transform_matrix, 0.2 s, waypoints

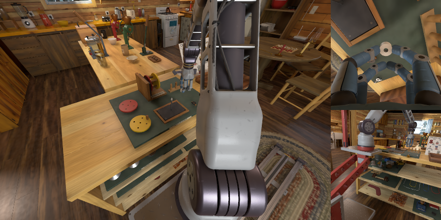R 752 -337 932, 1 -1 -100, 90 -44 1, 19, tips 19 -17 146, 18 18 146, -18 8 143, -18 -6 142. Base. Head -34 44. Camera 279 144 1385, 59 -40 -70, -56 -83 0
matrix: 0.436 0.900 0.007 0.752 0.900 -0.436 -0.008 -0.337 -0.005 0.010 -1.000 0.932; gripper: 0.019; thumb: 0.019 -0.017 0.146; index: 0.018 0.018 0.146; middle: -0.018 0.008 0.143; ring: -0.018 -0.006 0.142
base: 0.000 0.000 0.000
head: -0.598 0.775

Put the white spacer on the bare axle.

matrix: 0.428 0.904 0.007 0.727 0.904 -0.428 -0.008 -0.282 -0.005 0.010 -1.000 0.962; gripper: 0.004; thumb: 0.019 -0.008 0.143; index: 0.018 0.002 0.141; middle: -0.018 0.004 0.142; ring: -0.018 -0.002 0.141
head: -0.596 0.775
